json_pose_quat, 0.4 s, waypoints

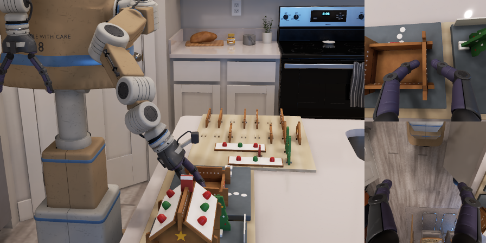R 347 7 291, 0 0 -100, 0 100 0, 126, tips 0 -74 146, 0 74 147. L 482 507 67, -4 59 -80, 100 1 -4, 21, tips 0 19 146, 0 -19 147. Base. Camera 1588 616 604, -94 -13 -30, -13 99 -2
{"right": {"position": [0.347, 0.007, 0.291], "rotation": [0.001, 0.000, -1.000, 0.001], "gripper": 0.126, "thumb": [0.000, -0.074, 0.146], "index": [0.000, 0.074, 0.147]}, "left": {"position": [0.482, 0.507, 0.067], "rotation": [0.235, -0.672, -0.671, -0.206], "gripper": 0.021, "thumb": [0.000, 0.019, 0.146], "index": [0.000, -0.019, 0.147]}, "base": [0.000, 0.000, 0.000]}

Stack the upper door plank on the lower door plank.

{"right": {"position": [0.347, 0.007, 0.290], "rotation": [0.000, 0.000, -1.000, 0.001]}, "left": {"position": [0.473, 0.509, 0.094], "rotation": [0.235, -0.666, -0.678, -0.203]}}
